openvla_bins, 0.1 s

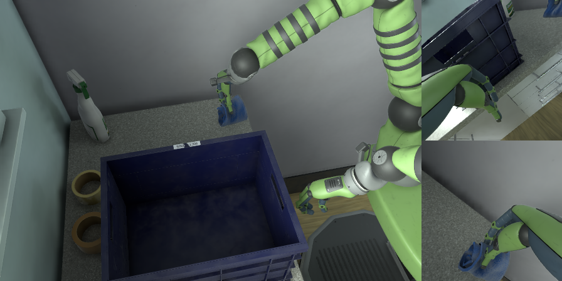R 54 -119 1200, 5 68 73, -32 -68 66, 16, tips 14 12 147, 24 42 144, 6 44 144. L 285 180 982, 3 62 79, 100 -3 -1, 21, tips 15 -23 147, 23 -59 144, 6 -59 143. Camera 1885, -3 -62 -79

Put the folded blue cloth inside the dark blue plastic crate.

128 128 127 128 128 128 2 128 128 128 128 128 128 128 128 128 128 128 128 128 128 128 46 128 128 128 128 128 128 128 128 128
